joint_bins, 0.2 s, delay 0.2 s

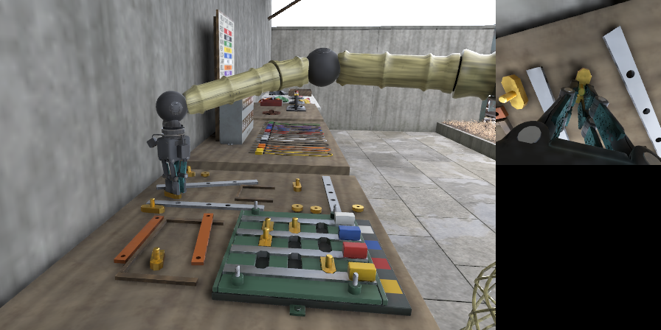R joints 95 33 66 53 107 76 62, 983 -364 34, 0 0 -100, -70 -71 0, 11. Torso joints 647. Base. Camera 907 664 373, -13 -96 -26, -99 13 1

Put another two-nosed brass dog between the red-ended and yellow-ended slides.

132 129 128 131 128 131 129 1 128 128 128 128
